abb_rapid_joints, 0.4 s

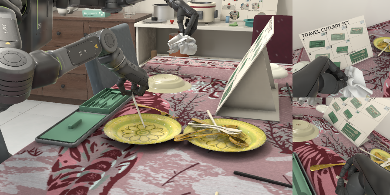R joints 46 61 -56 131 47 -61 59, 401 -154 813, -9 28 -96, 98 22 -3, 0, tips 18 36 107, 19 53 108, 7 45 63, -10 42 56, -22 42 51. L joints 82 48 -66 91 86 -60 30, 579 153 954, -13 -41 -90, -95 30 0, 0, tips 15 -41 125, 24 -50 126, 3 -46 125, -10 -43 56, -22 -42 51. Torso joints 227. Base. Camera 479 -1302 1197, -3 95 -32, 100 3 -1
T_ROB_R: MoveAbsJ [45.5,61.2,-55.5,131.0,46.8,-61.4,59.1], vmax, fine, tool0;
T_ROB_R: g_MoveTo 0.0;
T_ROB_R: Set_thumb [17.6,35.9,106.7];
T_ROB_R: Set_index [19.1,52.9,107.6];
T_ROB_R: Set_middle [6.7,44.7,63.0];
T_ROB_R: Set_ring [-10.4,42.4,56.2];
T_ROB_R: Set_little [-21.9,41.7,50.7];
T_ROB_L: MoveAbsJ [82.3,47.5,-66.0,90.9,86.2,-60.3,30.4], vmax, fine, tool0;
T_ROB_L: g_MoveTo 0.0;
T_ROB_L: Set_thumb [14.7,-40.6,125.1];
T_ROB_L: Set_index [24.3,-50.0,125.6];
T_ROB_L: Set_middle [3.1,-46.2,125.2];
T_ROB_L: Set_ring [-10.4,-42.6,56.1];
T_ROB_L: Set_little [-21.9,-42.0,50.9];
Set_torso [227.4];
Set_base [0.0,0.0,0.0];

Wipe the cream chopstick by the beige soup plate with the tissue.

T_ROB_R: MoveAbsJ [44.3,61.6,-56.5,132.3,42.0,-63.5,60.3], vmax, fine, tool0;
T_ROB_R: Set_thumb [18.1,40.2,104.7];
T_ROB_R: Set_index [19.8,49.3,105.7];
T_ROB_R: Set_middle [6.7,44.8,63.1];
T_ROB_R: Set_ring [-10.6,42.6,55.9];
T_ROB_R: Set_little [-21.3,40.9,51.3];
T_ROB_L: MoveAbsJ [82.3,47.5,-66.0,90.8,86.2,-60.3,30.4], vmax, fine, tool0;
T_ROB_L: Set_thumb [17.2,-60.3,117.5];
T_ROB_L: Set_index [21.2,-41.2,122.2];
T_ROB_L: Set_middle [4.8,-39.2,121.0];
T_ROB_L: Set_ring [-10.1,-42.2,56.2];
T_ROB_L: Set_little [-21.4,-41.7,50.4];
Set_base [0.0,-0.1,0.0];
